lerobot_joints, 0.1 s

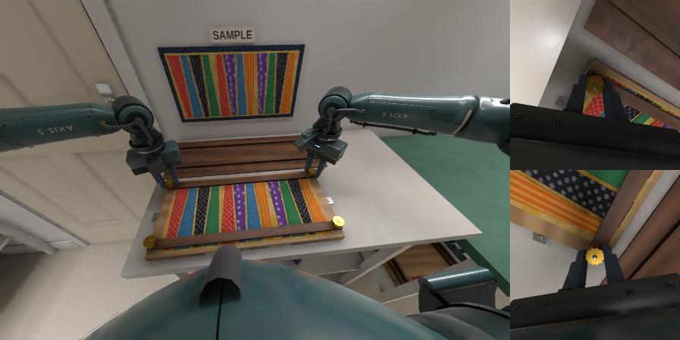R joints 98 52 -102 105 -86 83 104, 452 -241 43, 0 0 -100, 79 61 0, 25. L joints 102 43 -107 102 -83 79 -107, 464 188 43, 0 0 -100, 27 -96 0, 25. Torso joints 335. Base. Head -8 45. Camera 110 -11 415, 70 -10 -71, -14 -99 0
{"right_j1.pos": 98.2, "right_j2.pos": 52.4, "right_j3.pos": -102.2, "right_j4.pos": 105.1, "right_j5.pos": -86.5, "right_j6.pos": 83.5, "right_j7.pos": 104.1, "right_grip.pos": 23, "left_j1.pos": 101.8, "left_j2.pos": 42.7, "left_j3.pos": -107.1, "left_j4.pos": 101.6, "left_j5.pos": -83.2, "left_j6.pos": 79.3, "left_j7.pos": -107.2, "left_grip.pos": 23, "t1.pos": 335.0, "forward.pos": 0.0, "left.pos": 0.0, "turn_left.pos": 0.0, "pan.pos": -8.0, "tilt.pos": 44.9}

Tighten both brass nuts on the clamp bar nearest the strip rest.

{"right_j1.pos": 98.0, "right_j2.pos": 52.5, "right_j3.pos": -102.0, "right_j4.pos": 105.1, "right_j5.pos": -86.6, "right_j6.pos": 83.4, "right_j7.pos": 117.7, "right_grip.pos": 12, "left_j1.pos": 101.4, "left_j2.pos": 42.8, "left_j3.pos": -106.6, "left_j4.pos": 101.6, "left_j5.pos": -83.5, "left_j6.pos": 79.6, "left_j7.pos": -120.8, "left_grip.pos": 12, "t1.pos": 335.8, "forward.pos": 0.1, "left.pos": -0.1, "turn_left.pos": 0.0, "pan.pos": -8.0, "tilt.pos": 44.9}
